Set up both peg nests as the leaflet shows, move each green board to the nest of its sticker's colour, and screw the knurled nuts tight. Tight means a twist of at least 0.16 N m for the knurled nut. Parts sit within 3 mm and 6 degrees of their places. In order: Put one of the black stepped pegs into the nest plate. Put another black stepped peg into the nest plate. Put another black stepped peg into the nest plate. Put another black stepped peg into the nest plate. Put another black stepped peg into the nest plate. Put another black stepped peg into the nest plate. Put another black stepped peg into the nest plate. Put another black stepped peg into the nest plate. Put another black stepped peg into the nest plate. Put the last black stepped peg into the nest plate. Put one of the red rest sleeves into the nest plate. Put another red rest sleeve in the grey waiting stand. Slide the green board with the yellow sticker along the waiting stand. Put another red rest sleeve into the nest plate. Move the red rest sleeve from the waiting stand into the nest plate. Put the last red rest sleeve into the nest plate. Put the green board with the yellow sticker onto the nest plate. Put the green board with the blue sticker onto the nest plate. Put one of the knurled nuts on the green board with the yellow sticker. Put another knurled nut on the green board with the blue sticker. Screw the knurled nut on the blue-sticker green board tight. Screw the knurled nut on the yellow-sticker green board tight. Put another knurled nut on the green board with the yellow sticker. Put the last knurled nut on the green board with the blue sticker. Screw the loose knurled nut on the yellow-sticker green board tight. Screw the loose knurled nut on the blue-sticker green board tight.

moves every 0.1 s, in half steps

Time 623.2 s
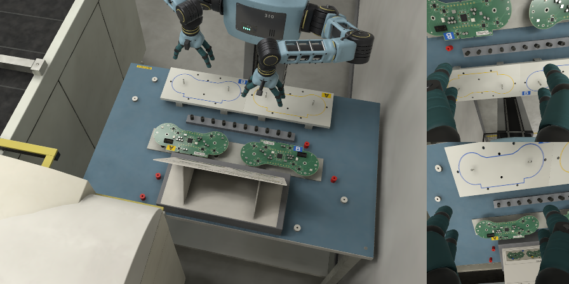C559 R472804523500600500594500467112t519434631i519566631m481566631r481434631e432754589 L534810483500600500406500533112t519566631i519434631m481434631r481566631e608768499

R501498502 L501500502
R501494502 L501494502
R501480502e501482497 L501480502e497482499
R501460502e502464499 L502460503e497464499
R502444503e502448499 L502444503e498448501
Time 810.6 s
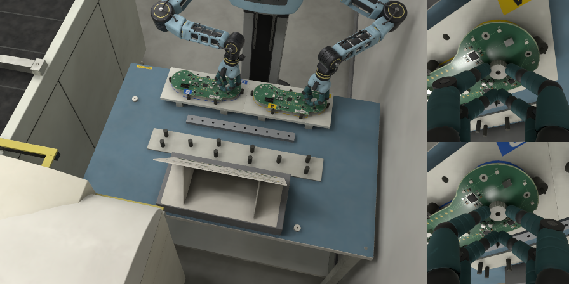C559 R502860531486597483576500435017t518484630i519517630m481505626r481495626e442803575 L589861511486598483576500435016t519517630i519484630m481495627r481505627e659800565

R493498505500546500500e512504492 L493498505500546500500t500476488
R492498506500564500500t500519491i500469484m500483490r500517490e515504490 L490498507498564501500t500476489
R490498507500574500500t501521491i500468483m500481489r500519489 L488498508498574501500
R490498507500576500500t501523489i500465480m500478486r500521486 L488498508498578501500
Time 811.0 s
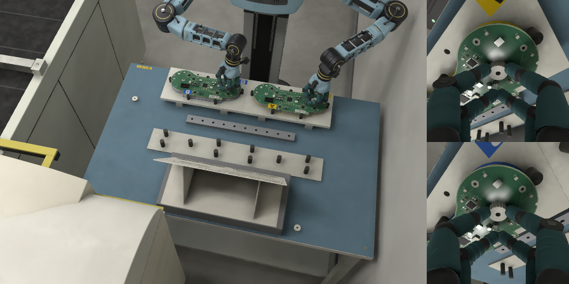C559 R501860532481597488552500415016t518484630i519516630m481506627r481495627e443804574 L589861512481597488552500415015t520515630i519484630m481495627r481505627e659799565

R488500508500578500500 L486500507500578500500
R486500507500580500500 L484500509500578500500
R483500507498576501500 L482498510500576500500
R482500505498558501500 L484498509500556500500t498479490i501532482m500520487r500479487
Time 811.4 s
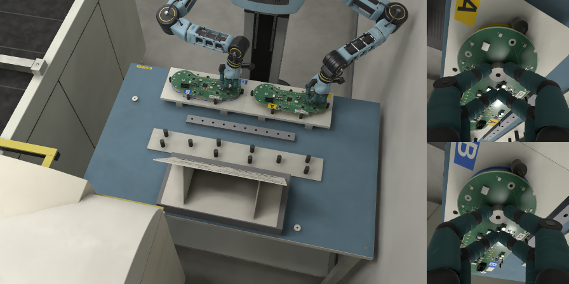C559 R502860534478598496519500402012t519486629i519515630m481505627r481495626e446807573 L589861514479598496519500402013t521514630i519485630m481495627r481505627e658800564

L483498507499534503500
Lt498482491i501529483m500519488r500480487
Lt498483492i501528484m500518489r500481488
Rt499518491i500470482m500479487r500521487 Li501527485r500482489
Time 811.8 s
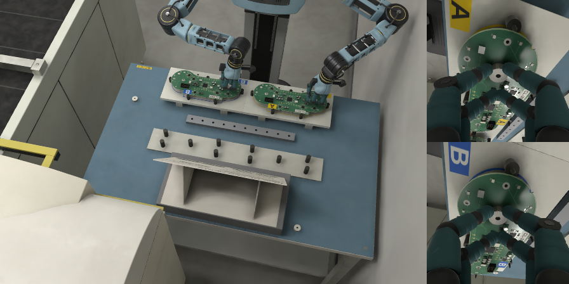C559 R503860534478598499505500400009t519488629i519513630m481505627r481495626e446808574 L589861514478597499505500400011t520513629i519486630m481495627r481505627e658800563

Lm500517490
Rt499514494i500477488m500484491r500516491 Lt499487495i500521490m500513493r500486493
R480500502t500505498i500492497m500494497r500505497 L482498502t499496499i500507498m500505498r500495498
R481498501499494503500t500499500i500501500m500501500r500499500 L485498503500494500500t500501500i500499500m500499500r500501500
R483498497499456503500t500497500i500502500m500503500r500497500 L486496497500454500500t499503500i500497500m500497500r500503500
R489496491500410500500t500496500i500503499m500505500r500496500e487474499 L490494492500410500500t499504500i500496500m500495500r500505500
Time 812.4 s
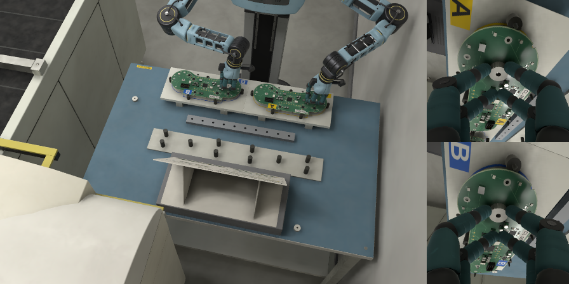C559 R501860534478597498510500400018t520484629i519518631m481508627r481493627e446807574 L588861514478598498510500400017t521516630i519483631m481493627r481507628e657800563

R496496488500372500500t499494501i500504500m500510502r500489502 L496494488498372501500t499507500i500494500m500490502r500511502
R505496487500362500500t499493501i500503500m500511503r500488503 L506496488498362501500t498506501i500494500m500488503r500512503
R512496492498394501500t499495501i500503500m500510503r500489503 L510498493498394501500t498506501i500497501m500490503r500510503
R511496498498436501500t500498501m500507502r500493502 L508498497498438501500t498502501m500493502r500507502
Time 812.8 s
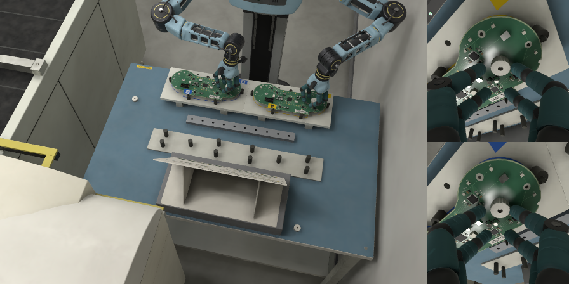C559 R501860531484598485568500427030t519477630i519523631m481518630r481482630e442803575 L588860512484598485568500427031t519524631i519477631m481482630r481518630e658800565

Ri500501500 Lt499499500m500496501
Rm500503501r500497501
Ri500499500 L498498501t500498500
R497500502 Lm500499500r500501500
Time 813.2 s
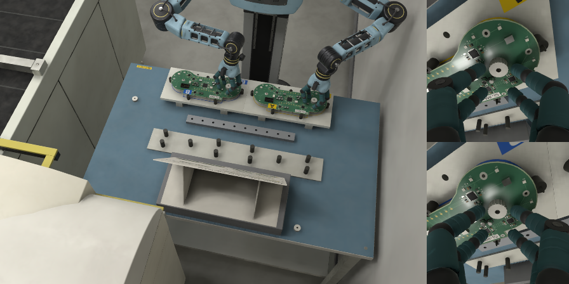C559 R502860531486597482577500436031t519477631i519524631m481522631r481478631e442802575 L588860511486597483577500436030t518523631i519477631m481478631r481522631e658800565

L499498503500500500500
Rt500505500i500495500m500495500r500505500 Lt500495500i500506500m500504501r500495500
R499502503i500490500 L499502503t500495500
R499506503t500505500i500496500m500495500r500505500 L499504503t500495500i500506500m500505500r500495500
